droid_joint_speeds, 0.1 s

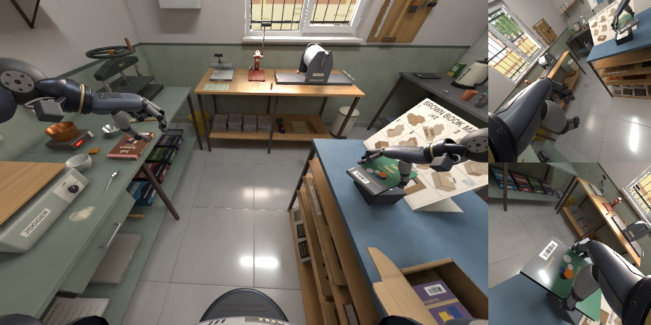R joints 27 91 -29 103 102 -52 -19, 478 -449 175, 0 0 -100, 89 46 0, 96, tips 1 -13 119, 22 113 121, 3 108 123, -13 105 120, -31 110 98. L joints 120 75 -105 111 -63 51 162, 502 251 326, 17 -20 -96, -62 74 -26, 36, tips 15 -21 124, 24 -72 126, 6 -72 125, -10 -40 66, -21 -39 60. Torso joints 726. Base. Head 0 46. Camera 130 0 589, 70 0 -72, 0 -100 0

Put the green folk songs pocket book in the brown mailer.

[-0.01, 0.03, -0.02, 0.01, 0.04, 0.03, -0.02, 0.03, 0.000, 0.000, 0.000, 0.000, 0.000, 0.000, 0.000, 0.000, 0.000, 0.000, 0.000, 0.000, 0.000, 0.000, 0.000, 0.01, 0.01, 0.00, 0.02, -0.01, 0.00, 0.02, 0.62, 0.000, 0.000, 0.000, 0.000, 0.000, 0.000, 0.000, 0.000, 0.000, 0.000, 0.000, 0.000, 0.000, 0.000, 0.000, 0.000, 0.005, 0.000, -0.15, 0.00, 0.00]
